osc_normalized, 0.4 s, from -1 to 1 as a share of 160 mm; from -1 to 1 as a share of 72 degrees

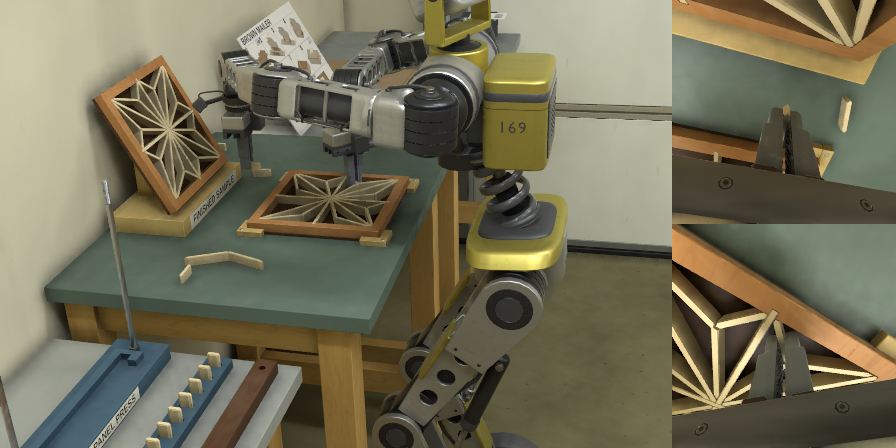R 282 -125 23, 0 0 -100, -71 -70 0, 5. L 505 -97 64, 0 0 -100, 3 -100 0, 5. Base. Camera -248 1648 815, 28 -86 -43, -96 -28 -6

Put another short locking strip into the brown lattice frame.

[0.000, 0.000, 0.000, 0.000, 0.000, 0.000, 0.64, -0.003, 0.003, 0.000, 0.000, 0.000, 0.000, 1.00, 0.000, 0.000, 0.000]
